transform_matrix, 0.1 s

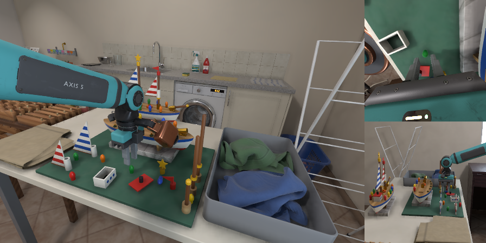R 682 5 74, 0 0 -100, 100 0 0, 28. Base. Camera 276 -338 443, 86 33 -40, 38 -92 5
matrix: 0.002 1.000 -0.002 0.682 1.000 -0.002 0.003 0.005 0.003 -0.002 -1.000 0.074; gripper: 0.028
base: 0.000 0.000 0.000

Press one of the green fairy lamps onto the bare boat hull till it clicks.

matrix: 0.002 1.000 -0.003 0.682 1.000 -0.002 0.002 0.005 0.002 -0.003 -1.000 0.069
